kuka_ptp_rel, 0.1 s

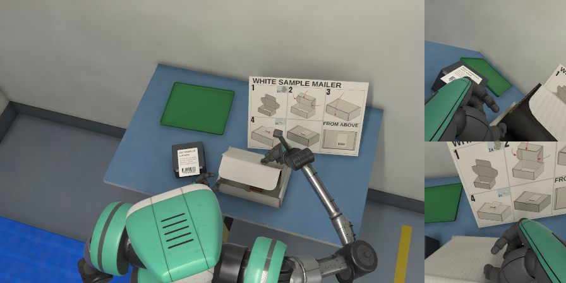R joints 43 48 -44 109 63 -66 77, 491 -92 190, -16 69 -70, 91 -18 -38, 8, tips 15 31 124, 15 65 126, 7 43 74, -10 40 66, -21 39 60. L joints -13 28 -44 121 -69 -56 159, 403 73 116, 81 -51 -28, -55 -83 -6, 9, tips 15 -31 124, 15 -65 125, 7 -45 67, -10 -41 61, -22 -40 54. Torso joints 337. Base. Camera -325 -298 1716, 47 23 -85, 29 -95 -10

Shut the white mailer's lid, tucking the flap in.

R: PTP_REL {A1 -0.03, A2 0.05, A3 0.02, A4 0.07, A5 0.01, A6 0.01, A7 0.02}
R: GRIP(10.1)
R: SET_thumb({thumb_x -0.6, thumb_y -1.1, thumb_z 0.6})
L: PTP_REL {A1 -1.09, A2 3.52, A3 0.56, A4 2.95, A5 3.04, A6 1.93, A7 -1.72}
L: GRIP(10.4)
L: SET_middle({middle_x 0.0, middle_y 0.8, middle_z 1.6})
